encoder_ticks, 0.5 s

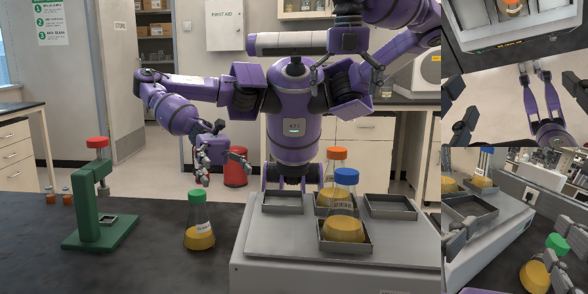R joints 89 99 -80 134 -29 -32 -64, 623 -170 1065, 86 48 -17, 49 -87 8, 104. L joints 153 68 -93 91 -57 101 -124, 548 116 1249, 0 0 -100, 0 -100 0, 128. Torso joints 407. Camera 1524 -11 1390, -94 -19 -27, -18 98 -3
3059,3179,1135,3571,1715,1689,1315,104,3787,2824,995,3086,1402,3202,636,128,407

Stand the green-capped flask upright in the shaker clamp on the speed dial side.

3004,3201,1116,3622,1768,1475,1288,104,3787,2823,995,3086,1402,3202,636,128,407
